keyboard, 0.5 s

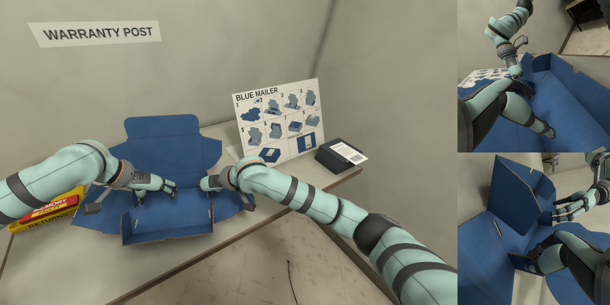R -47 466 390, -10 81 58, -99 -5 -11, 0, tips 12 32 105, 20 41 105, 3 44 104. L -182 429 315, -3 98 18, -96 2 -27, 71, tips 13 2 106, 18 -80 105, 3 -81 105. Base. Head -10 30. Camera 519, 2 64 77, 100 -3 0

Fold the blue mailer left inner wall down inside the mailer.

R> thumb 1 0 -1 L> a60 r9 s61 i18 e2 j3 x14 thumb 0 -6 0 index 0 8 0 middle 0 7 0
